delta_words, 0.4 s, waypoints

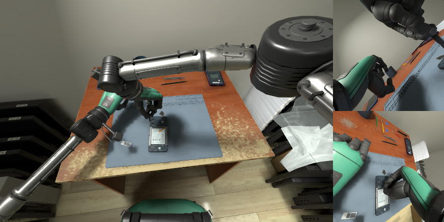R -66 409 296, 5 97 -25, 56 18 81, 0, tips 15 36 125, 21 47 122, 4 52 123, -9 33 67, -19 34 62. L -161 435 407, 24 63 74, -37 76 -53, 11, tips 17 -29 106, 18 -65 108, 7 -44 74, -10 -40 66, -21 -39 60. Base. Head 0 44. Camera 1257, 0 80 60, 100 0 0

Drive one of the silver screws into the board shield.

R left 1 up 1 near 2 ccw 40t500505499i500499499m500498500r500499501l501500500 L right 0 open 1t500501500i500500500m500500500r500500500l500500500 B500500500 E500500
